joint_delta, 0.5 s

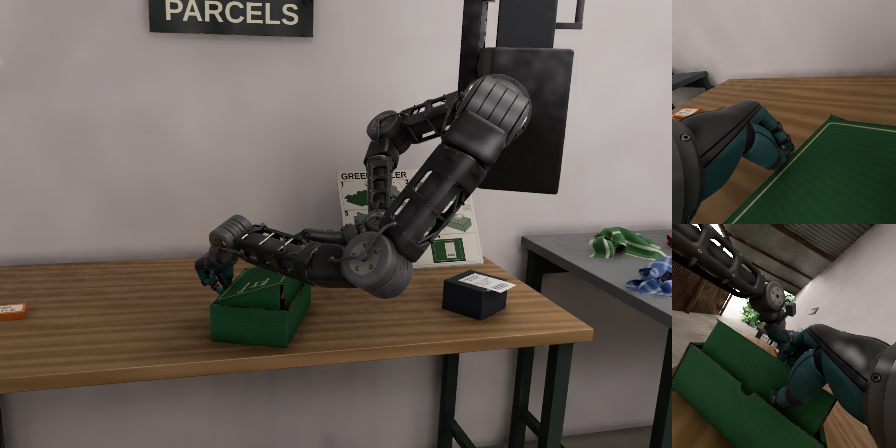R joints 72 19 -124 109 -28 -70 122, 456 80 119, 53 35 -77, 71 32 63, 46, tips 15 17 125, 24 78 125, 6 77 125, -10 40 65. L joints 28 21 -31 77 53 -49 1, 619 105 65, -5 -40 -92, -93 34 -10, 0, tips 15 -44 122, 24 -52 125, 5 -50 125, -10 -41 60. Torso joints 410. Base. Camera -24 1416 597, 27 -93 -25, -96 -28 3

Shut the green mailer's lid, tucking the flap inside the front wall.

R573524537532777642455499t500500500i499499500m500500500r500501501 L497501500503498502502500t500500500i500502500m501501500r500500500 B500500500
